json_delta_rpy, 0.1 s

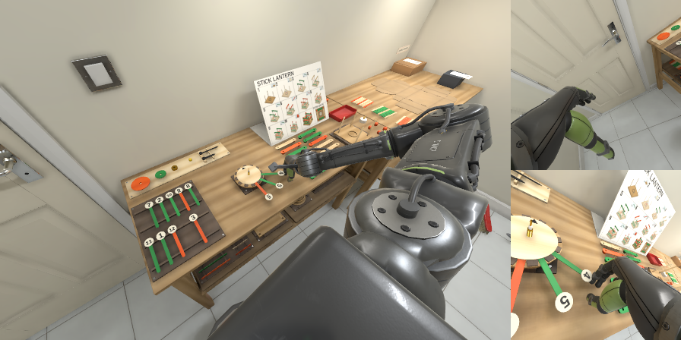R 363 -477 24, 5 -4 -100, 80 -60 6, 18, tips 15 30 124, 24 63 126, 6 63 125, -10 40 66, -22 39 60. L 323 492 345, 0 0 -100, -100 0 0, 96, tips 15 12 123, 21 -106 124, 4 -106 125, -13 -107 122, -28 -104 102. Base. Head -41 48. Camera 79 -53 606, 51 -44 -74, -66 -75 0

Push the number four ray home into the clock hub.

{"right": {"grip": 0.20}}
